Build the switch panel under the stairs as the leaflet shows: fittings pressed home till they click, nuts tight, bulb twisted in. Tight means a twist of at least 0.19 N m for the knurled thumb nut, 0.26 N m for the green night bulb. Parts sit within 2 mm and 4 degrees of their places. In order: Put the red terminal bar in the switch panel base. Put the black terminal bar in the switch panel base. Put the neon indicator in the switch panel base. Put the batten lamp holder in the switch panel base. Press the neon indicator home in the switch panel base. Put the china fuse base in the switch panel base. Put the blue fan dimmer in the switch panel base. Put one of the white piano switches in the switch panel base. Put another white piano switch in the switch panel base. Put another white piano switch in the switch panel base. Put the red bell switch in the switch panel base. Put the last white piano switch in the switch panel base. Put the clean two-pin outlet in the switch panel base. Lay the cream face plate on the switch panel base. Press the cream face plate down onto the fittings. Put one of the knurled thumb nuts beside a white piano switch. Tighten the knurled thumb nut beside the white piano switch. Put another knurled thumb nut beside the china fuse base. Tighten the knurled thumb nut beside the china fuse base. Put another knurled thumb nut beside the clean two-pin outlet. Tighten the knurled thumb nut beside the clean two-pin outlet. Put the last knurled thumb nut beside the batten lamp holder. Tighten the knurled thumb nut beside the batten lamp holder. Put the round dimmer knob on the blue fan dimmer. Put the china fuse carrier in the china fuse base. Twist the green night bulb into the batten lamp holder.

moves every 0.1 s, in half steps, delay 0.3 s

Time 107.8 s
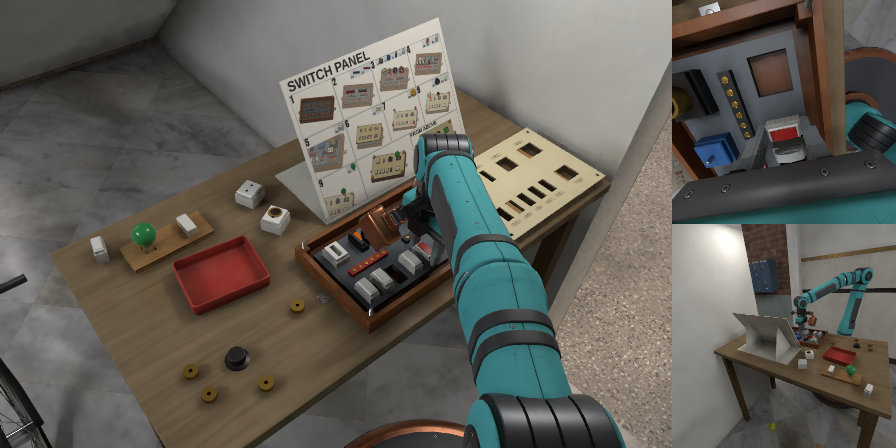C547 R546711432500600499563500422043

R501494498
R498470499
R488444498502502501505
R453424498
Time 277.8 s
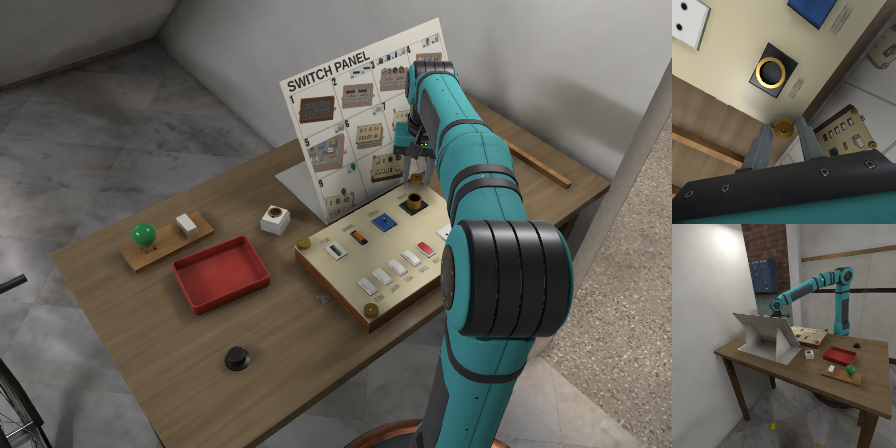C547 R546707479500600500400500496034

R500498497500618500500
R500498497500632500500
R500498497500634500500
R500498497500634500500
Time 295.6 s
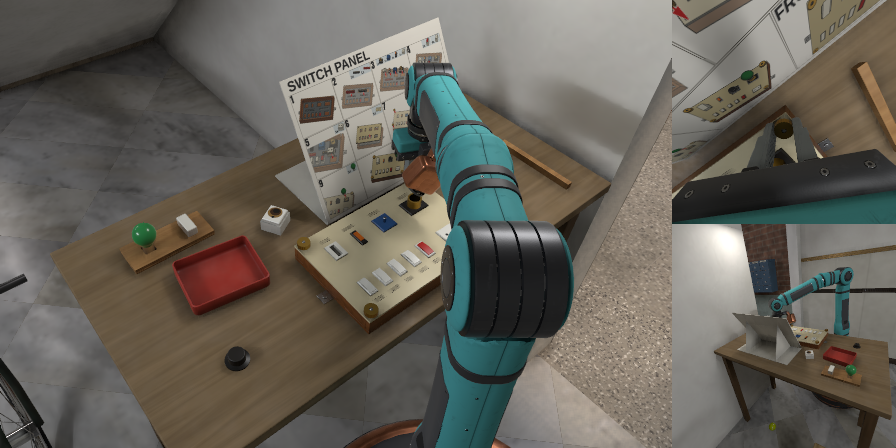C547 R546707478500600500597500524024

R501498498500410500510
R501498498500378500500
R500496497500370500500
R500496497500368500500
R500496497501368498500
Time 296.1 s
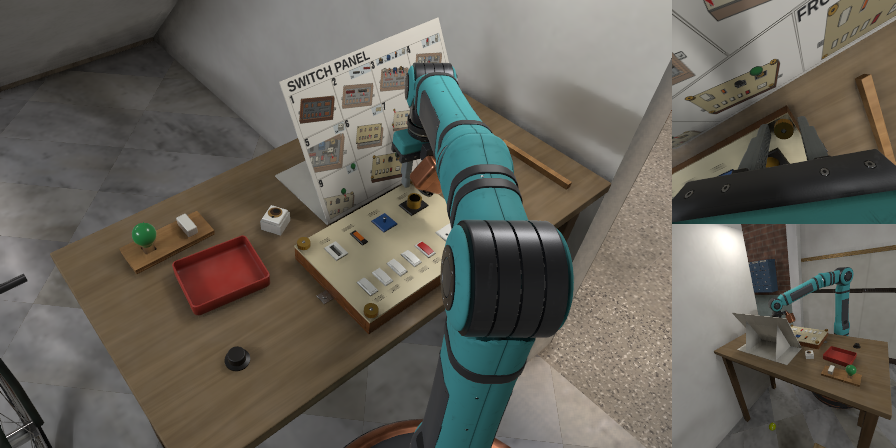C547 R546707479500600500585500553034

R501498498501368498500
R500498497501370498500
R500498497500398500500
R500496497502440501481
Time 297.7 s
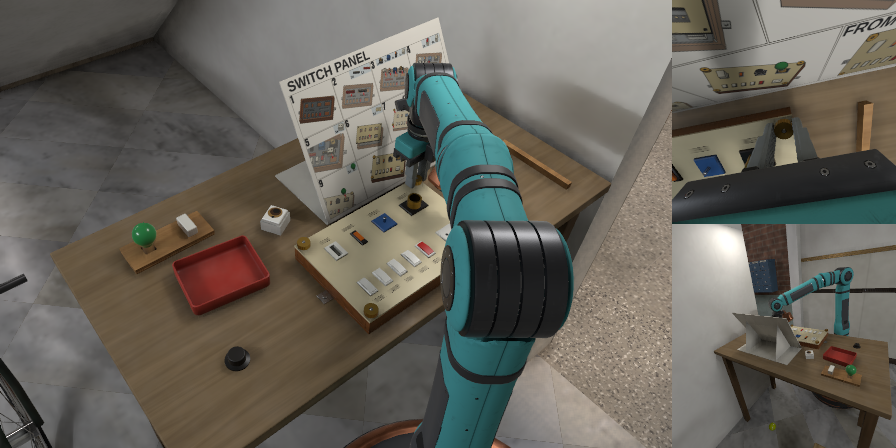C547 R546707478500600500588500548024

hold
hold
R501496498500458500514
R501496498500414500510
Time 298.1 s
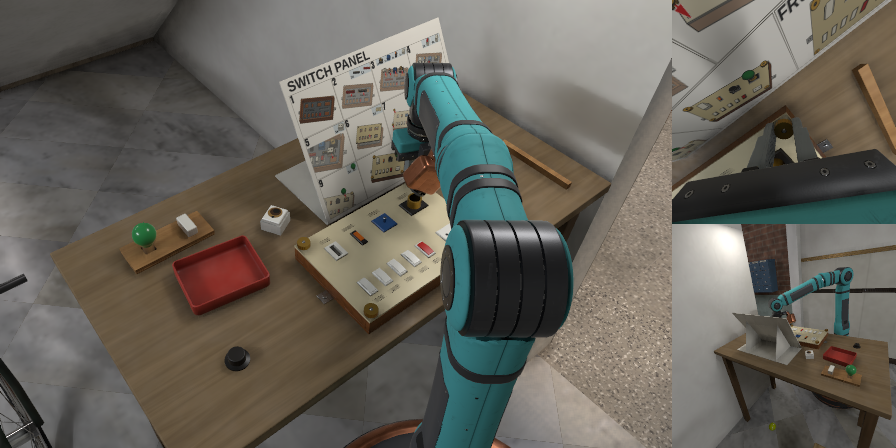C547 R546707478500600500597500525024

R501496498500380500500
R500496497500370500500
R500498497500368500500
R500498497501368498500
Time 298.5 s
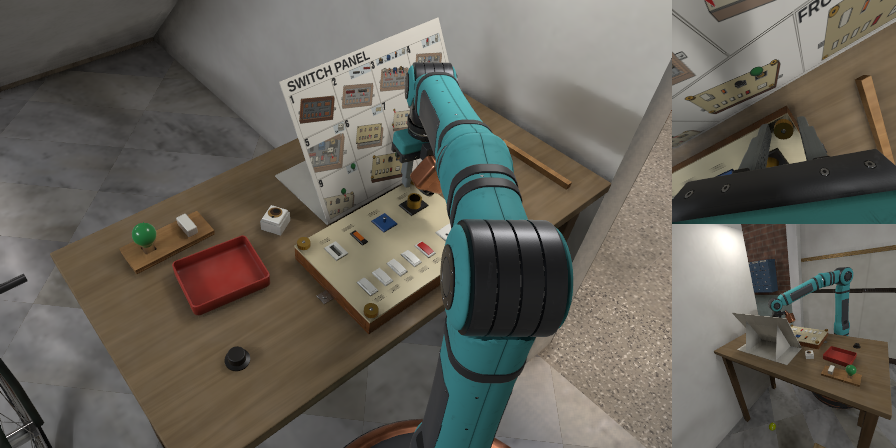C547 R546707479500600500584500554034

R500498497503368500500
R500496497503368500500
R500496497500368500500
R500496497500376500500
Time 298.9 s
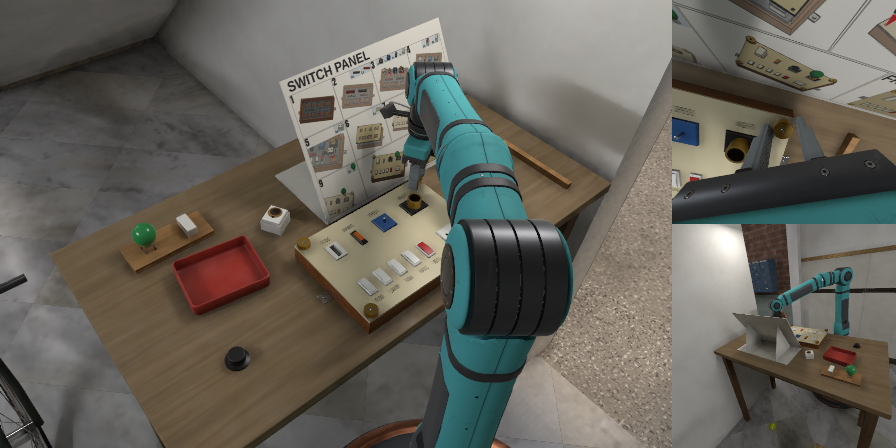C547 R546707479500600500520500598034

R500498497500414500500
R500498497500464500481
R502498497501526498500
R501498498503576500500
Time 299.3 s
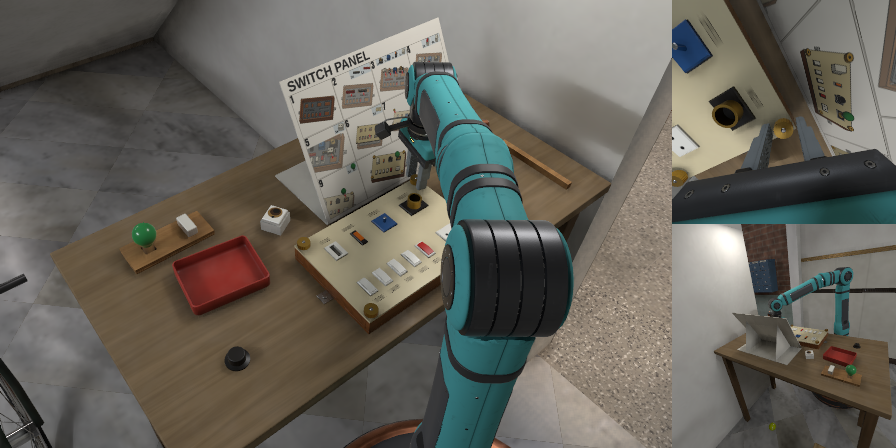C547 R546707479500600500445500583034

R501498498502604501500
R500498497502616501500
R500498497500618500500
R498496499500618500500
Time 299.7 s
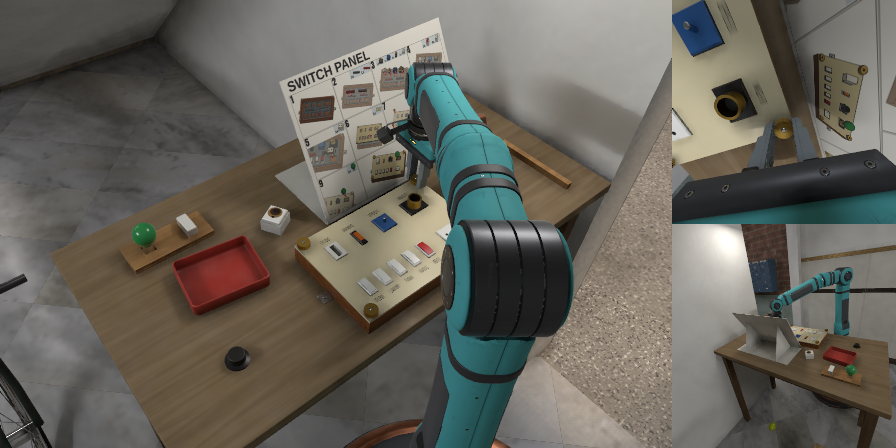C547 R546707479500600500460500592024

R501496498499616502500
R501496498499610502500
R501496498500576500500
R500498500500540500500
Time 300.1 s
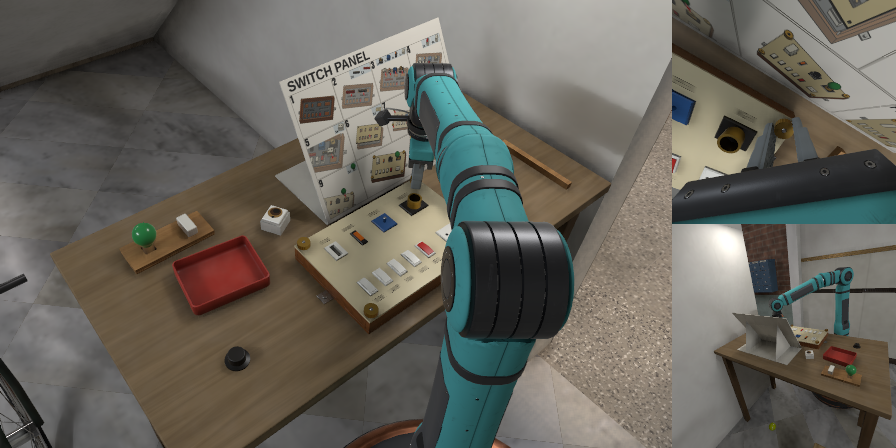C547 R546707478500600500529500596024

hold
R501498498
hold
hold
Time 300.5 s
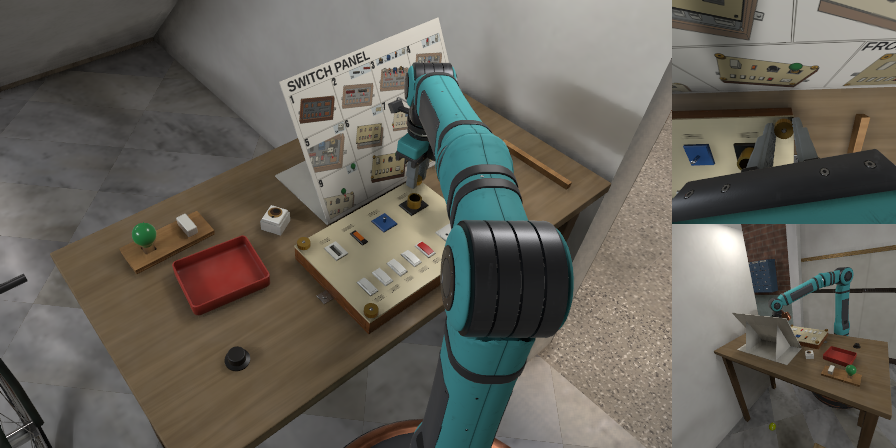C547 R546707479500600500566500575024

R501498498500510500500
R501496498500522500500
R501496498500532500500
R501496498501534498500
R501498498501534498500
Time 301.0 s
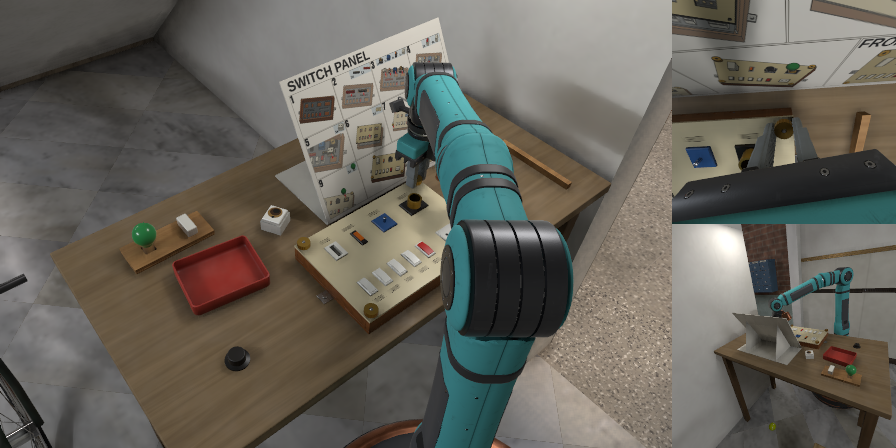C547 R546707479500600500569500572024

R501498498502532501500
R501498498502534501500
R501498498502534501500
R501498498500534500500
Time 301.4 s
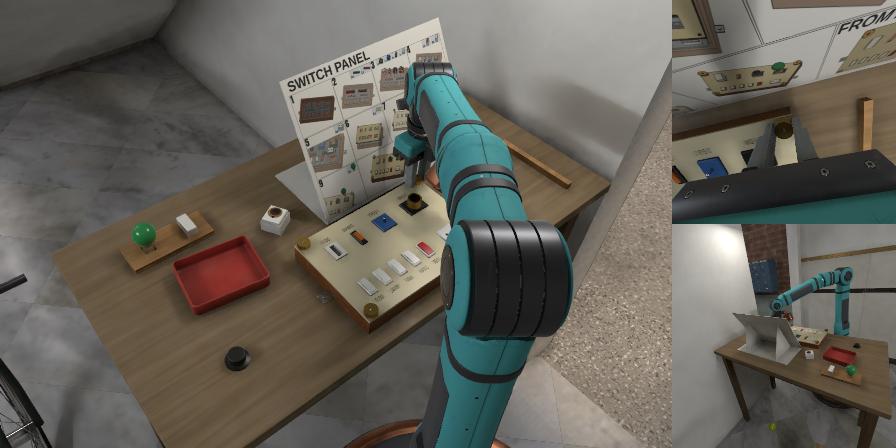C547 R546707479500600500581500559024

R501496498500534500500
R501496498500534500500
R501496498500532500500
R501496498500522500500
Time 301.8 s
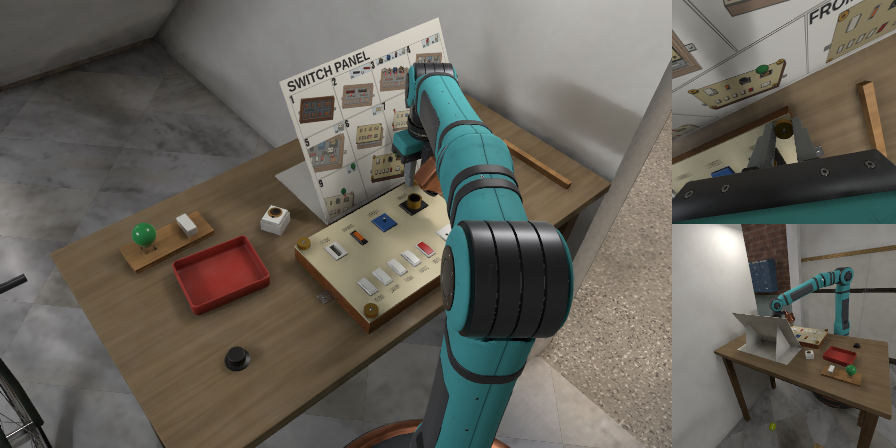C547 R546707479500600500592500539024

hold
hold
hold
R501498496501502498514
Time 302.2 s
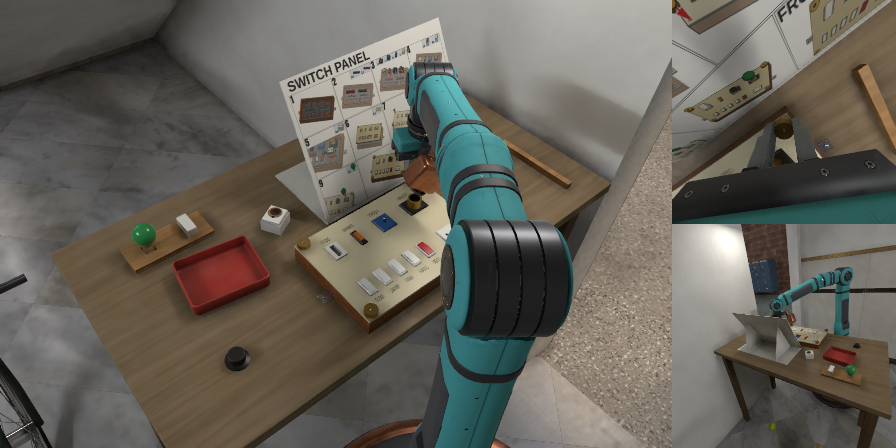C547 R546707479500600500597500523024

R501498496501502498511
hold
hold
R500492497
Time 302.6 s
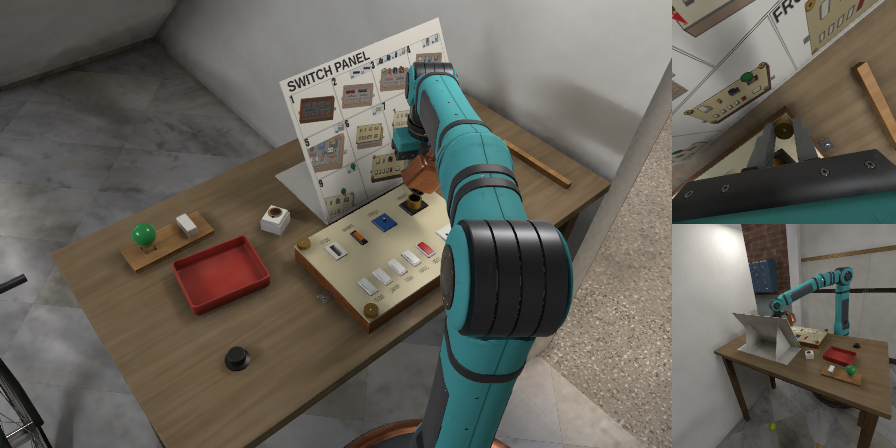C547 R546707479500600500598500522035

R493468492500498500500
R485444480500494500511
R460440448500486500500
R434454416500480500500
R413472392500472500500
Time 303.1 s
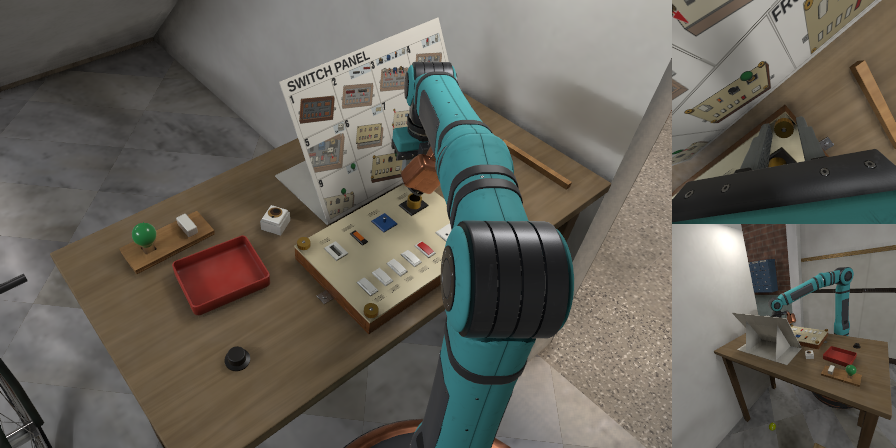C547 R546705478500600500597500523036

R406486381500468500500
R404494380499462502500
R403498379499460502500
R403500379499456502500
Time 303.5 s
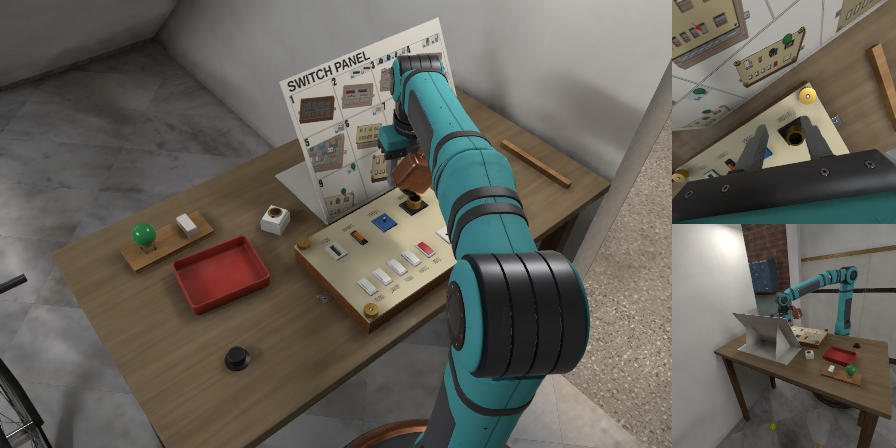C547 R534697464501600500594499535046

R403500379499456502500
R403500379499454502500
R404498380499452502500
R404498380499452502500
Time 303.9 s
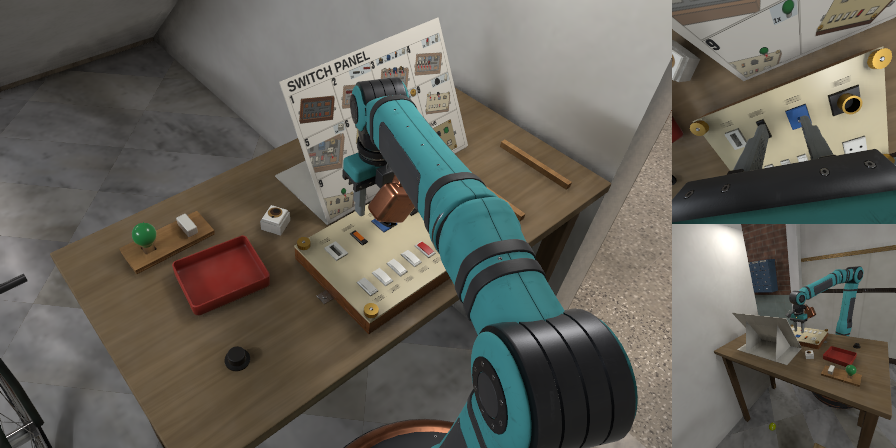C547 R517697443501600500582499557046

R403500379499452502500
R403500379499454502500
R404500380499454502500
R406502381498456503500
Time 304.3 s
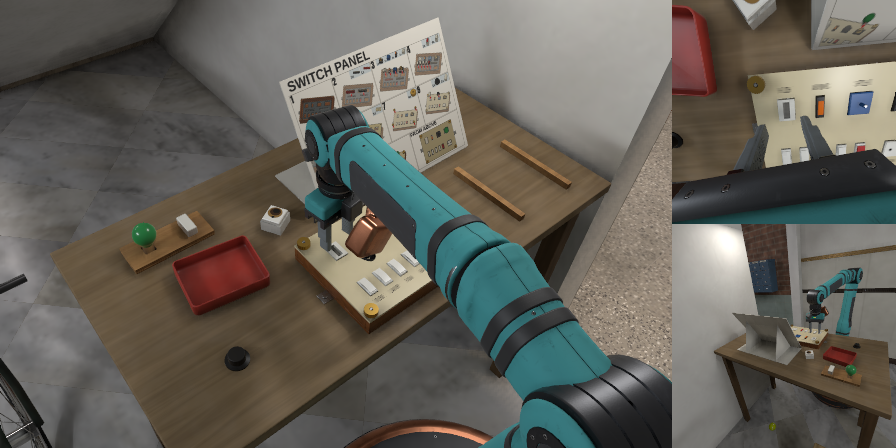C547 R500697422501600501563499577046

R406504384498460503500
R406512384498464503500
R409522386499466502500
R418536398497470500500
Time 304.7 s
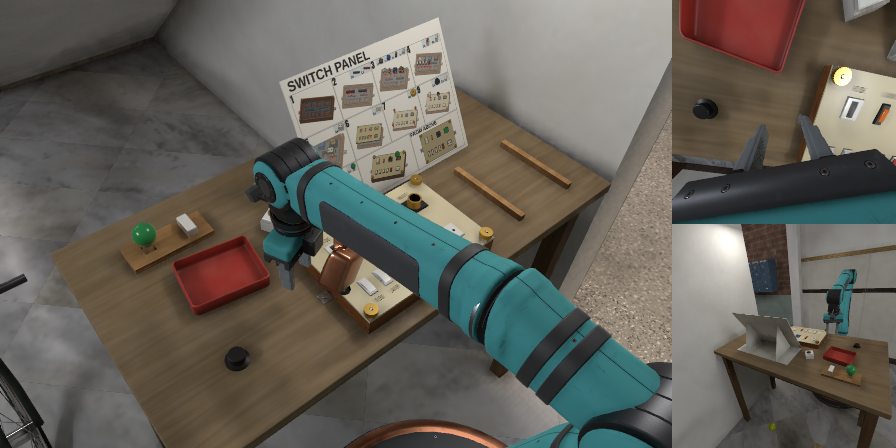C547 R485697404501600501543498590046

R432550415497476500500
R454556443
R475556467498492503500
R490538487
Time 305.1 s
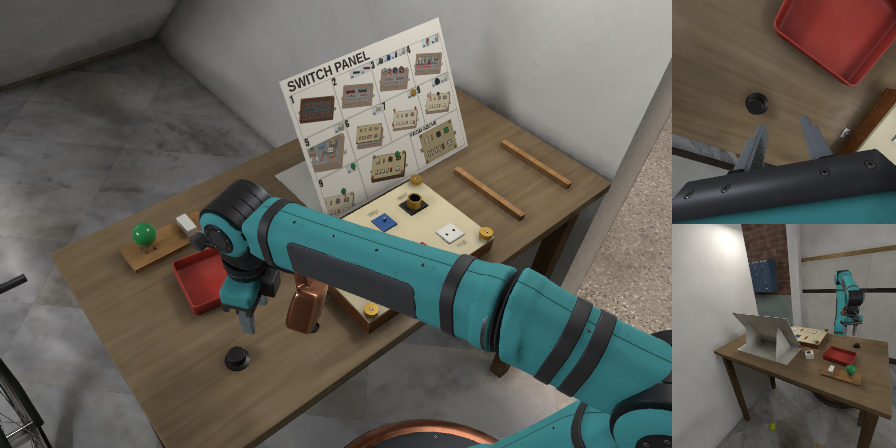C547 R468702383501600501522499598046

R498520496
hold
R501500498
hold
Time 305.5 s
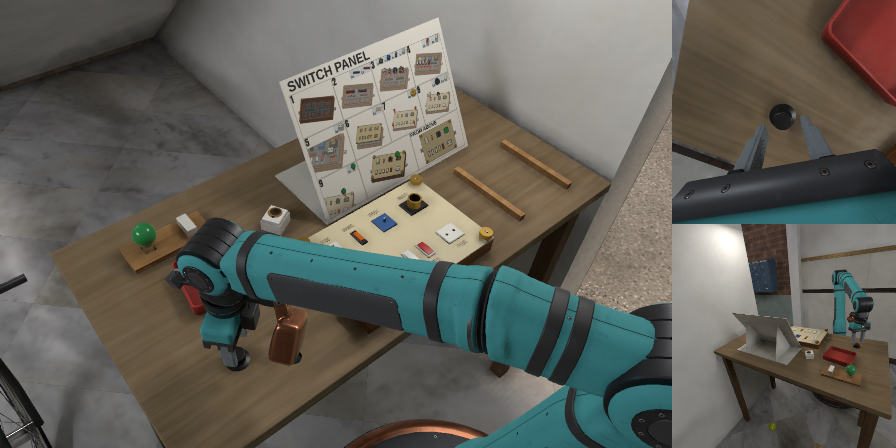C547 R463710377500600500517499599046

R501500498
R500514497
R500530497
R500530497
R501518498500500500474
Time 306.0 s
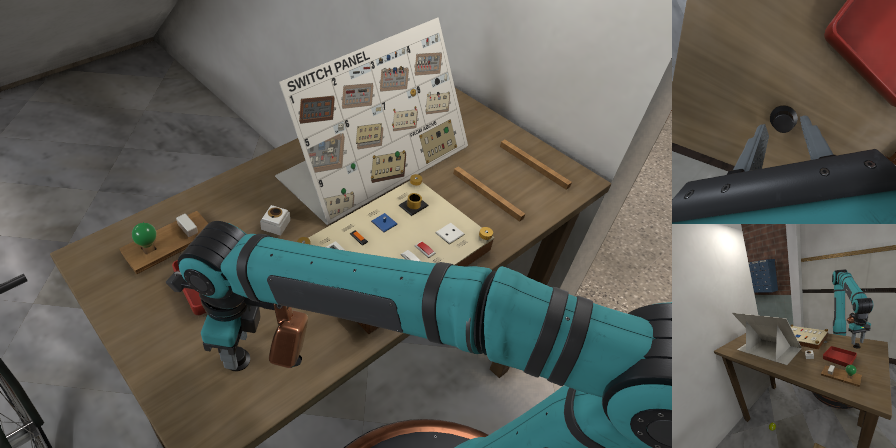C547 R463711377500600500517500599046

hold
hold
hold
R501494498
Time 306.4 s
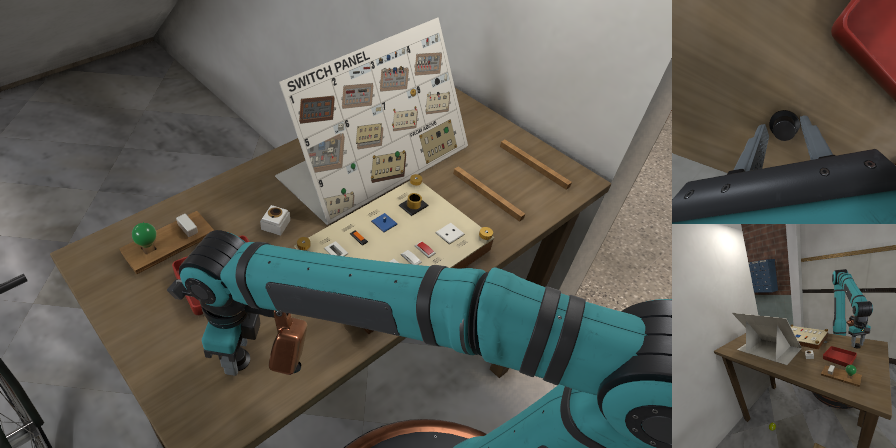C547 R463716377500600500517500599029

R502474501
R506446505
R524420524
R545406546
R568412572
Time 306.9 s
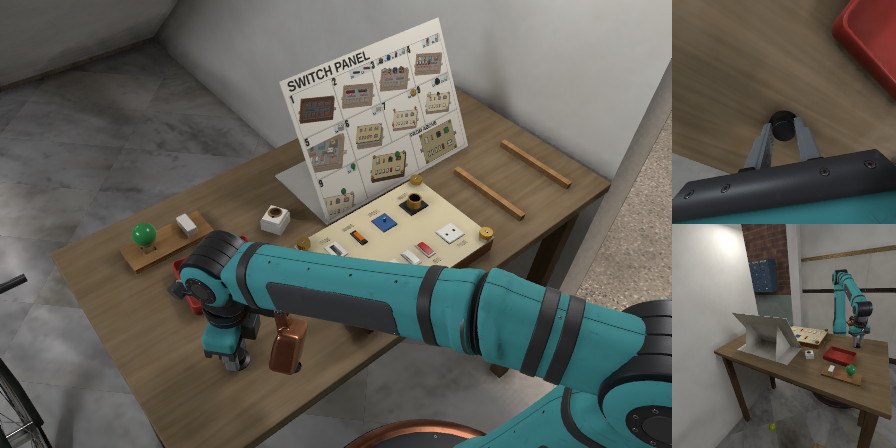C547 R463714377500600500517500599029

R584428590
R594452601
R598468604
R600480606
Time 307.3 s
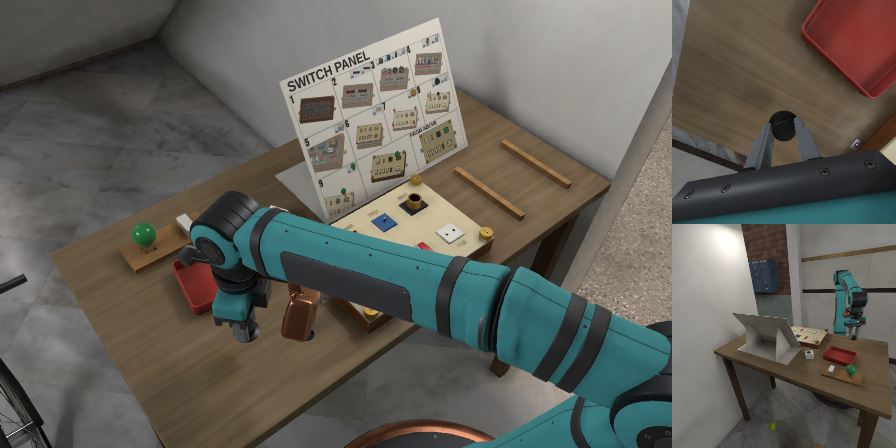C547 R471699386499600499516501599029

R600486608
R602492610
R603496611
R605500612
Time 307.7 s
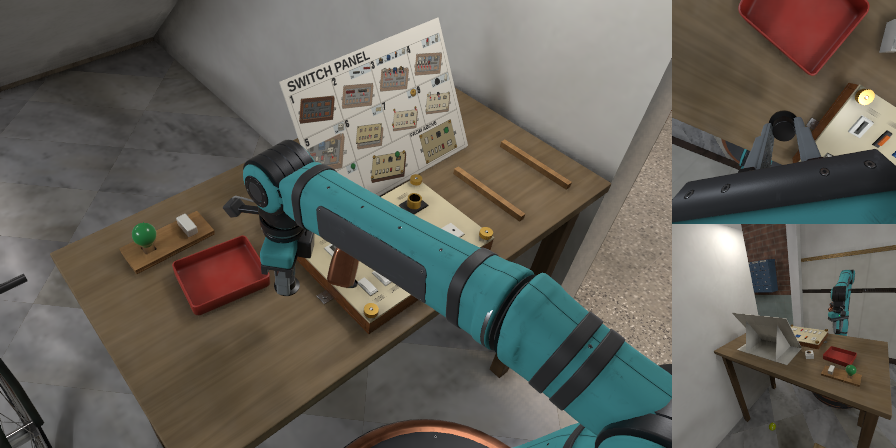C547 R487693404499600499516501599029

R607500613
R605502612
R603504611
R594514601
